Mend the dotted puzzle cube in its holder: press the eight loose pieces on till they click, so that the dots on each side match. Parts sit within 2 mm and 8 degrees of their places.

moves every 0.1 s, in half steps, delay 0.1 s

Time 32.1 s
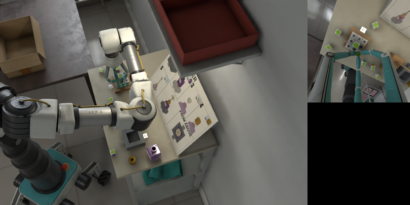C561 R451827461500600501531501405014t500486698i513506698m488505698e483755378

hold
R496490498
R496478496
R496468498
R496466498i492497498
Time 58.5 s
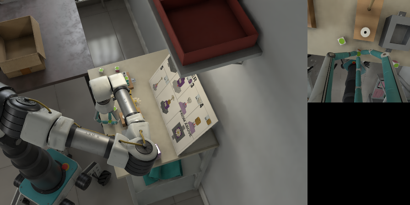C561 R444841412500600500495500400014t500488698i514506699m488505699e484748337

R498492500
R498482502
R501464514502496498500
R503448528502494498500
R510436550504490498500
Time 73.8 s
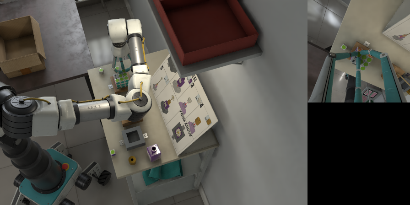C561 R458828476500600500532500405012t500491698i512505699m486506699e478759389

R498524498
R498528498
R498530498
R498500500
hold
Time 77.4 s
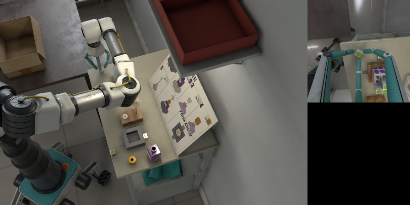C561 R428841486500600500596500472034t500476700i521512700m480512700e468764406

Rt500505500m504497500
R498496500t500505500i495497500m504497500
Rt500505500i495497500m505498500
Rt500505500i495497500m505498500
Rt500505500i499500500m501500500
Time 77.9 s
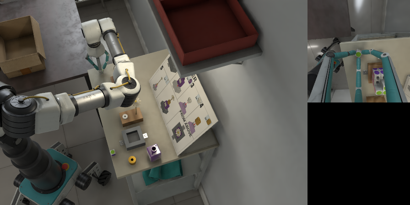C561 R428842486500600500596500473020t500484700i514508700m485508700e468764406

Rt500503499i495498498m504498498
Rt500506497i489494496m510495496
Rm511494496
Rt500505498i490495497
Rt500505499i489495496m511495497
hold
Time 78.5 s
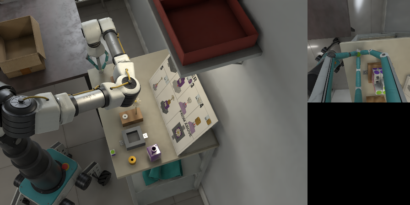C561 R428841486500600500596500473013t500489698i512505699m486506699e468763406

R498488498
R502476496502504498500
R514450489510516498500i489496496
R529430481516530497500
R552420467520550497500
R572422458520566497500
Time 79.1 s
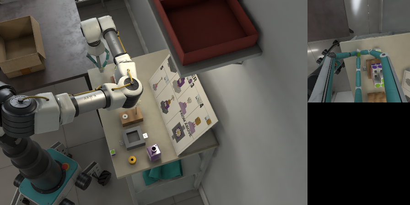C561 R431833484502600506592501462013t500489698i512505699m486506699e474760399

R584434456514578501500
R586446458506584506500
R574464466496582510500
R559478475486576511500
R537490486483560511500
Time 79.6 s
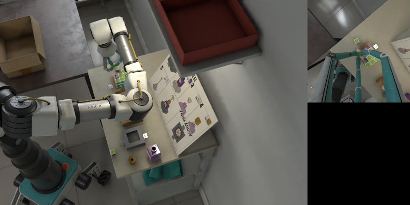C561 R449821476504599510556506417013t500489698i512505699m486506699e480756387

R520496495482544509500
R506500498488526507500
R500504498
R498504498498504500500
R498504498
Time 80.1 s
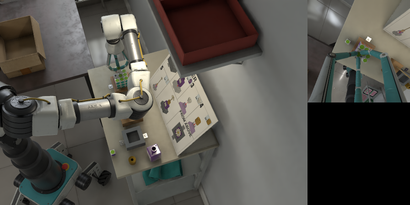C561 R453821474500600500532500405013t500489698i512505699m486506699e479756389

hold
hold
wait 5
R498500498
R498502498
R498506498
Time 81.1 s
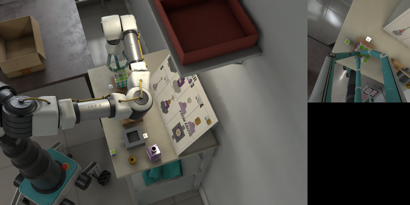C561 R453822474500600500532500405013t500489698i512505699m486506699e479756389

R498508498
R498510498
R498510498
R498510500
R498510500
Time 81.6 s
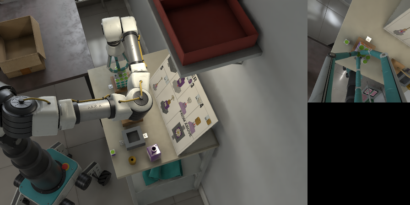C561 R453824473500600500532500405013t500489698i512505699m486506699e479757388

R498510498
R498510498
R498510498
R498510498
R498508498
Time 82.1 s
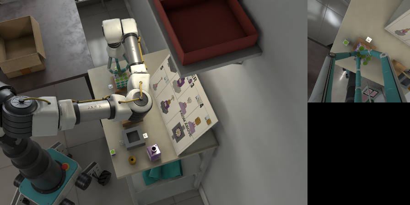C561 R453827473500600500532500405013t500489698i512505699m486506699e479758388

hold
hold
hold
R498496500t500504499i491497497m510496497
R498492500t500499500i496500499m505499498
R496488500t500494501i502503500m500502499
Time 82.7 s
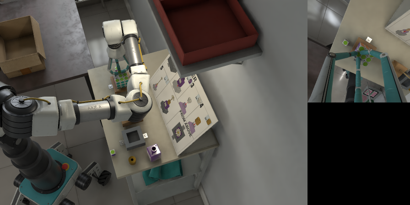C561 R454828473500600500532500405013t500489698i512505699m486506700e479758388

R494484502t500492501i504504501m498503500
Ri505505501m497504501
Ri503502501
R496498498t500505500i495498500m504498500
R496500498t500505500i495497500
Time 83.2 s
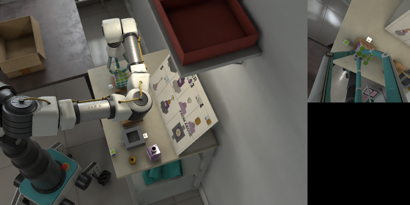C561 R453826474500600500532500405025t500482699i516509700m484510700e479758389

Rt500505500i495497499m505497499
Rt500505500i495497500m504497500
R498502500i495497500m504498500
Rt500505500m504498500
R498504500t500505500i495497500m504498500
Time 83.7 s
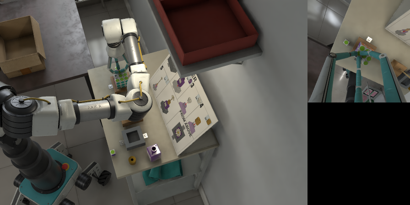C561 R453827474500600500532500405006t500490699i507504700m491505699e479758389

R496506498t500505500i495497500m504498500
R496510498t500505500m504498500
R496512498t500501500i498498499m501499500
R496516498t500505498i492495497m506496497
R498522498t500509496i488493495m511493495
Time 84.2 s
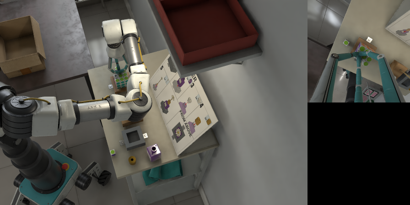C561 R453827474500600501532500405000t500494700i505503700m494504700e479758388

R498526498t500510496i487492495m512493495
R496528498
R496532498
R498500500500500500500
R498500500498500500500
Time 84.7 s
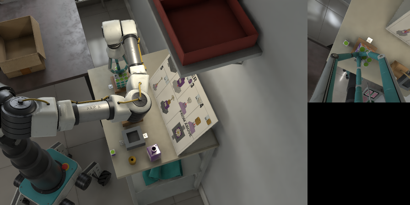C561 R453828474501600501532501405000t500496699i504503699m495503699e479759389

R498500500
R496500498
hold
hold
R494494498
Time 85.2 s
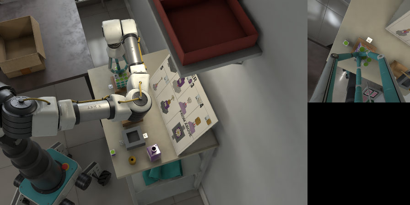C561 R453828474501600500532500405000t500495699i504503699m495503699e479758389

R494488502500502500500t500504499i493495498m505497498
R489484517500508500500
R484482533502514500500t500504499i494496498
R476496551502522500500t500499499i499500498m500500499
R475512561502526500500t500488500i509506499m491505500
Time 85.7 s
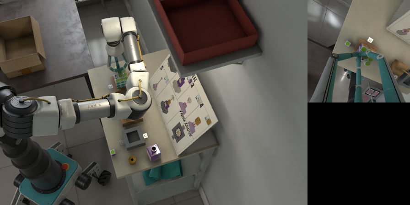C561 R452826477500600501527501404000t500494700i504503700m494503699e477758393

R477534559500524500500t500482500i516509500m485509500
R480548547498520500500t500484501i516509501m486508501
R487554529t500492500i509504500
R493550514500506500500t500498500
R496538504
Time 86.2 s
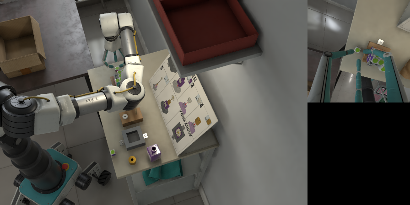C561 R448835488500600499512499401035t500476700i521512700m479512700e471763402

R496524500
R498512498
hold
hold
hold
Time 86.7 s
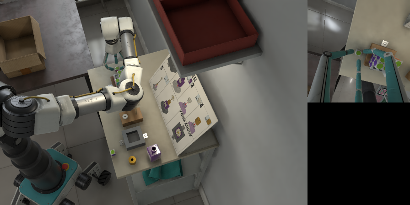C561 R448839488500600500512500401036t500476700i521512699m479512700e470764402

hold
R498504500500498500500
R498510500500496500500
R498512500500494500500
R498510500t500503500i498499500m503499500
Rt500505500i496498500m505497500
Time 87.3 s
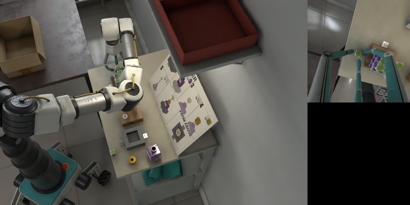C561 R448841488500600500514500401036t500476700i521512699m479512700e470765402

R498500498500498498500t500505500
Rt500505500i496498500m505497500
Rt500505500i496498500m505497500
Rt500505500i496498500m505497500
Rt500501500i496498500m501500500
